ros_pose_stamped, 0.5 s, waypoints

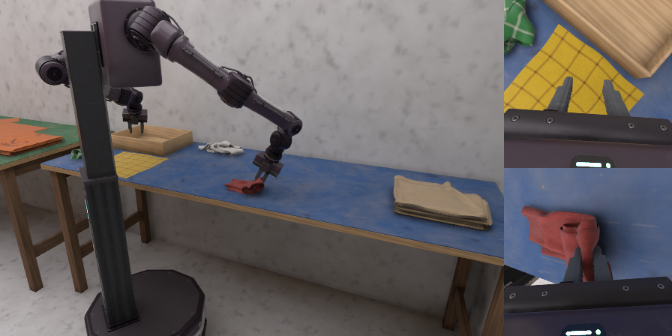R 449 -222 38, -28 33 -90, 57 -70 -43, 13. L 130 421 156, 8 46 -88, 94 -32 -8, 43. Base. Camera -232 -1311 576, 48 81 -35, 86 -51 0
right_pose: {position: {x: 0.4490, y: -0.2215, z: 0.0375}, orientation: {x: -0.919, y: -0.328, z: 0.077, w: 0.205}}
right_gripper: {position: 0.0131}
left_pose: {position: {x: 0.1298, y: 0.4211, z: 0.1560}, orientation: {x: -0.794, y: -0.557, z: -0.170, w: 0.172}}
left_gripper: {position: 0.0430}
base: {forward: 0.0000, left: 0.0000, turn_left: 0.000}

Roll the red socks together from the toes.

right_pose: {position: {x: 0.4406, y: -0.2107, z: 0.0564}, orientation: {x: -0.939, y: -0.335, z: 0.028, w: 0.077}}
right_gripper: {position: 0.0088}
left_pose: {position: {x: 0.1297, y: 0.4211, z: 0.1560}, orientation: {x: -0.794, y: -0.557, z: -0.170, w: 0.172}}
base: {forward: 0.0000, left: 0.0001, turn_left: 0.001}
